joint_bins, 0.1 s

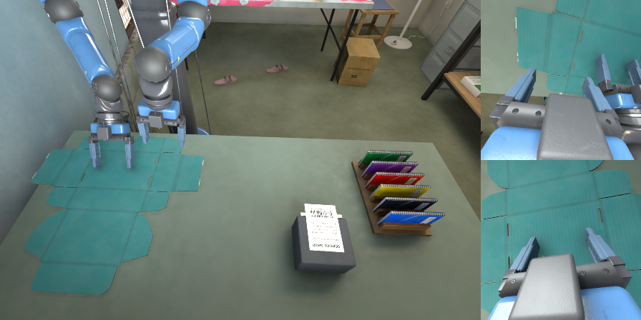R joints -40 -2 79 -32 -47 52, 478 3 861, 66 4 -75, 6 -100 0, 94. L joints -5 -5 106 5 -92 8, 433 167 937, 14 -9 -99, 3 -99 10, 94. Torso joints 834. Base. Camera 880 422 1455, -60 -4 -80, -8 100 1

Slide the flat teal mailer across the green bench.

122 125 131 125 125 134 255 128 128 128 128 128 128 255 128 128 128 128
